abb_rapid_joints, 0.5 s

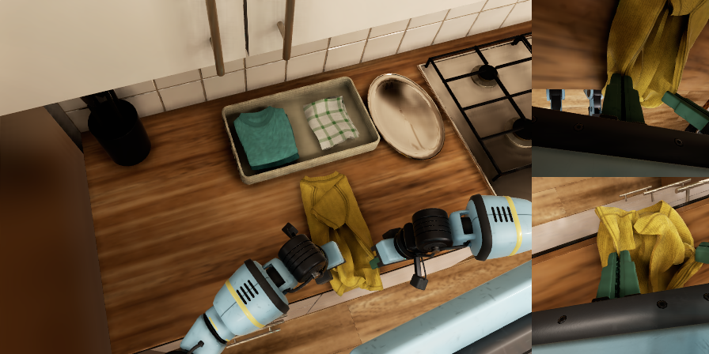R joints 145 30 -111 109 -64 58 70, 467 -48 958, 0 32 -95, 1 95 32, 2. L joints 119 36 -79 106 -81 78 -106, 494 69 967, 3 -40 -92, 7 -91 40, 2. Torso joints 369. Base. Camera 325 279 1944, 40 -13 -91, -29 -96 1
T_ROB_R: MoveAbsJ [145.2,29.7,-111.3,108.5,-64.4,58.4,69.9], vmax, fine, tool0;
T_ROB_R: g_MoveTo 2.3;
T_ROB_L: MoveAbsJ [119.0,36.3,-79.0,106.0,-81.0,77.6,-106.1], vmax, fine, tool0;
T_ROB_L: g_MoveTo 1.8;
Set_torso [369.0];
Set_base [0.0,0.0,0.0];

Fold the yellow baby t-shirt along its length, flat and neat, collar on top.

T_ROB_R: MoveAbsJ [144.7,35.5,-110.0,110.3,-63.3,58.1,66.2], vmax, fine, tool0;
T_ROB_R: g_MoveTo 2.1;
T_ROB_L: MoveAbsJ [119.3,39.3,-77.9,107.7,-79.6,78.8,-107.2], vmax, fine, tool0;
T_ROB_L: g_MoveTo 0.0;
